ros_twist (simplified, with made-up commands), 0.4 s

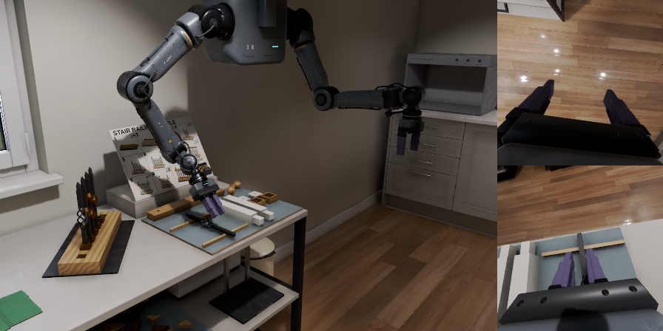R 199 -326 89, 69 8 -72, 11 -99 0, 25. L 550 331 276, 0 0 -100, 0 100 0, 94. Camera 1301 -1176 698, -71 64 -30, 67 74 0

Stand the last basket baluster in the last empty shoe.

right_twist: {linear: {x: 0.001, y: 0.000, z: -0.049}, angular: {x: 0.00, y: 0.00, z: 0.00}}
right_gripper: {position: 0.025}
left_twist: {linear: {x: 0.000, y: 0.000, z: 0.000}, angular: {x: 0.00, y: 0.00, z: 0.00}}
left_gripper: {position: 0.094}
